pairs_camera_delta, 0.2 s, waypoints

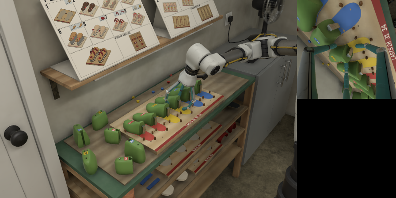R 136 18 1346, -22 67 71, -25 66 -71, 74, tips 0 -44 199, 36 21 199, -39 22 199. Base. Camera 785, -5 -85 -53

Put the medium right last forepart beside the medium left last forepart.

position x=+1 y=+2 z=+1 rotation rx=+0.2 ry=-0.2 rz=+0.1 grip=+8 thumb thumb_x=+0 thumb_y=+0 thumb_z=+0 index index_x=+12 index_y=+6 index_z=+2 middle middle_x=+0 middle_y=+0 middle_z=+0 | base forward=+0 left=+1 turn_left=+0.0
